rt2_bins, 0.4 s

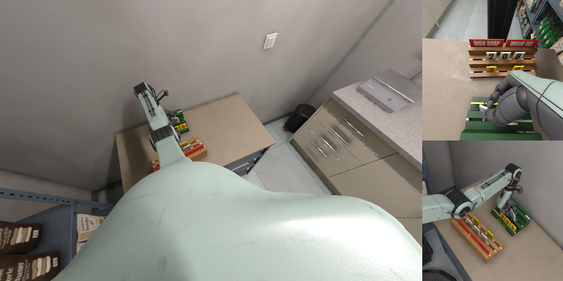R 716 36 144, 37 -44 -82, -85 19 -49, 0, tips 24 36 150, 27 56 144, 7 43 87, -12 40 81. Camera 93 -20 889, 46 -15 -87, -31 -95 0

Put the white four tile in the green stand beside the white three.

0 135 133 122 122 129 183 255 128 128 128 128 128 128 128 128 128 128 128 128
